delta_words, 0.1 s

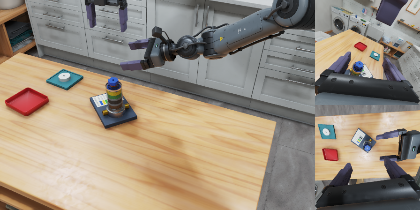R -151 430 938, 1 100 0, 96 -1 -28, 94. L -88 535 929, -93 28 25, 20 -19 96, 94. Base. Camera 809, 1 63 78, 100 -1 0

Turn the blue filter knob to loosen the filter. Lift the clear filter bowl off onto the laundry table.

R right 0 L right 4 down 3 near 9 tipnear 7 cw 5 tipleft 3 B500500500
